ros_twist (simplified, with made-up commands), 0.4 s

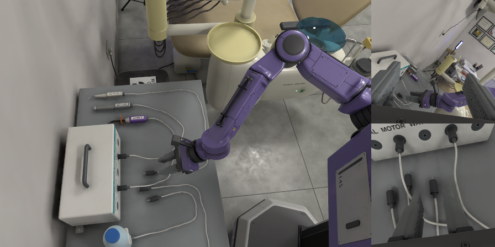R 622 -43 60, 70 25 -66, 34 -94 0, 32. L 487 251 410, 65 -76 -7, -66 -61 44, 94. Camera 501 264 931, 9 -48 -87, -97 -22 2

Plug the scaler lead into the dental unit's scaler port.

right_twist: {linear: {x: 0.069, y: 0.024, z: -0.066}, angular: {x: 0.00, y: 0.00, z: 0.00}}
right_gripper: {position: 0.032}
left_twist: {linear: {x: 0.000, y: 0.000, z: 0.000}, angular: {x: 0.00, y: 0.00, z: 0.00}}
left_gripper: {position: 0.094}
